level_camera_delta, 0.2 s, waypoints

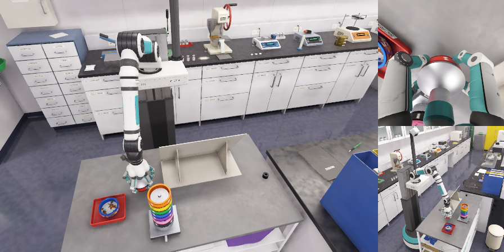R -242 884 636, 0 100 -5, 100 0 3, 81, tips 0 -50 146, 48 -15 146, 28 40 146, -28 39 146, -46 -15 146. Base. Camera 943, 0 64 77, 100 1 0

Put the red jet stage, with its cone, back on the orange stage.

R504444494500499500485t500533487i453515476m471460476r529460476l546516476 B500500500
